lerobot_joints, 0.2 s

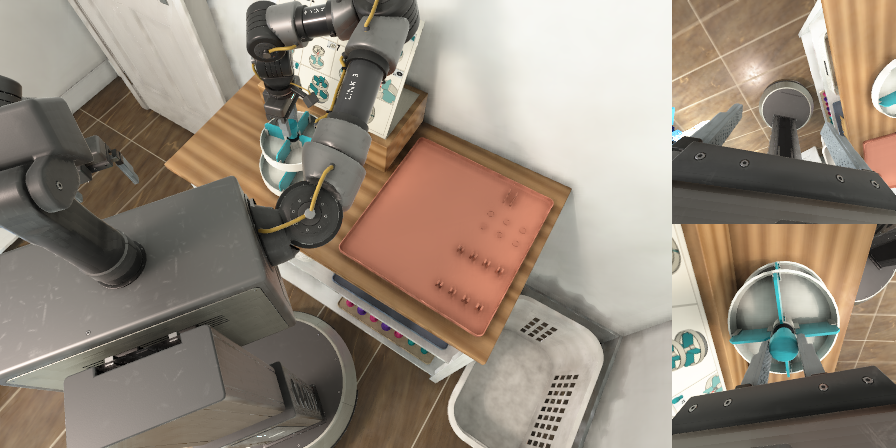R joints 117 45 -118 120 -73 12 112, 458 -314 214, 0 0 -100, -77 64 0, 36. L joints 122 18 -94 131 -74 27 -155, 371 110 312, 0 0 -100, 0 -100 0, 110. Torso joints 753. Base. Camera -242 -226 1003, 44 -11 -89, -35 -93 -6
{"right_j1.pos": 117.2, "right_j2.pos": 45.0, "right_j3.pos": -118.1, "right_j4.pos": 120.2, "right_j5.pos": -73.3, "right_j6.pos": 12.0, "right_j7.pos": 112.3, "right_grip.pos": 32, "left_j1.pos": 122.3, "left_j2.pos": 18.5, "left_j3.pos": -94.1, "left_j4.pos": 131.0, "left_j5.pos": -73.7, "left_j6.pos": 27.0, "left_j7.pos": -154.6, "left_grip.pos": 100, "t1.pos": 752.9, "forward.pos": 0.0, "left.pos": 0.0, "turn_left.pos": 0.0}

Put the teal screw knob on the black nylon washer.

{"right_j1.pos": 118.5, "right_j2.pos": 44.5, "right_j3.pos": -120.4, "right_j4.pos": 120.5, "right_j5.pos": -71.7, "right_j6.pos": 12.1, "right_j7.pos": 140.2, "right_grip.pos": 0, "left_j1.pos": 122.4, "left_j2.pos": 18.5, "left_j3.pos": -94.1, "left_j4.pos": 131.0, "left_j5.pos": -73.6, "left_j6.pos": 27.0, "left_j7.pos": -154.6, "left_grip.pos": 100, "t1.pos": 752.7, "forward.pos": -0.1, "left.pos": -0.1, "turn_left.pos": 0.0}
